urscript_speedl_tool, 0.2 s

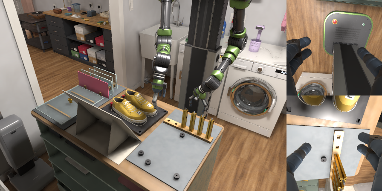R 88 705 1015, 7 99 15, 41 -16 90, 84, tips 0 -51 145, 12 50 146, -12 50 146. L 382 921 1240, 0 100 0, -81 0 59, 83, tips 0 51 145, 12 -49 147, -12 -50 146. Base. Camera 1748, 0 55 83, 100 0 0

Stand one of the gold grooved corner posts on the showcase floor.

speedl(in_tool([-0.274, 0.035, -0.026, 0.17, 0.07, -0.31]), a=5) # right
rq_move(85) # right
set_thumb([0.000, 0.000, 0.000]) # right
set_index([0.000, 0.000, 0.000]) # right
set_middle([0.000, 0.000, 0.000]) # right
speedl(in_tool([0.000, 0.000, 0.000, 0.00, 0.00, 0.00]), a=5) # left
rq_move(86) # left
set_thumb([0.000, 0.000, 0.000]) # left
set_index([0.000, 0.000, 0.000]) # left
set_middle([0.000, 0.000, 0.000]) # left
set_base([0.000, 0.000, 0.00])
